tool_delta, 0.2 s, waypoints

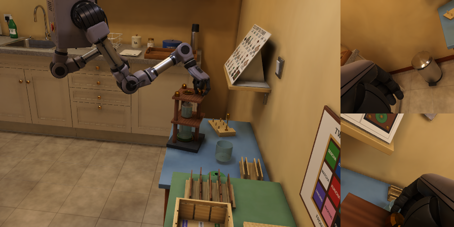R 178 489 1393, 0 100 0, 87 0 -49, 24, tips 16 27 125, 22 67 125, 5 65 125, -12 42 56, -28 40 51. L -293 542 1867, 0 100 6, -90 2 -45, 31, tips 15 -24 125, 23 -70 125, 5 -69 125, -11 -40 66, -27 -37 59. Base. Camera 792, 2 40 91, 100 -5 0

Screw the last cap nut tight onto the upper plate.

R500500500500500449501t500500500i500499500m500500500r500500500l500500500 L500500500500500500501t500500500i500501500r500499500l500500499 B500500500
